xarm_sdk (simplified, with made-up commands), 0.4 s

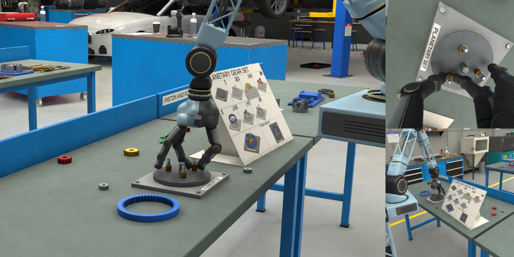R 494 294 912, 4 1 -100, 86 51 4, 10, tips 0 -19 175, 30 95 176, 0 15 177, -30 95 176. Camera -345 1546 1351, 55 -81 -22, -82 -57 3
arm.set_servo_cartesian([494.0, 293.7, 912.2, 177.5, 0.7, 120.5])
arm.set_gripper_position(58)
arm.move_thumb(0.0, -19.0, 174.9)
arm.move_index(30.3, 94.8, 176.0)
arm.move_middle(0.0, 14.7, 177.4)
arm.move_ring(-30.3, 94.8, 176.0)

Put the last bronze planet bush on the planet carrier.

arm.set_servo_cartesian([494.3, 294.0, 909.6, 177.5, 0.7, 120.6])
arm.set_gripper_position(82)
arm.move_thumb(0.0, -21.2, 175.0)
arm.move_index(30.3, 94.4, 176.2)
arm.move_middle(0.0, 17.0, 177.9)
arm.move_ring(-30.3, 94.4, 176.2)
